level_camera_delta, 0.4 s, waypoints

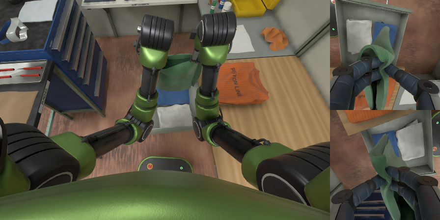R 122 460 445, -6 98 20, -12 19 -98, 0, tips 0 -7 142, 12 9 144, -12 8 144. L -16 460 435, 6 98 21, -14 -20 97, 0, tips 0 8 142, 12 -9 144, -12 -9 145. Base. Head 3 66. Camera 1591, 0 91 40, 100 0 0

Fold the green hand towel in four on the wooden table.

R501546495504499499501t500511495i500491496m500491496 L501546495493500499500t500488494i500509497m500510496 B500500501
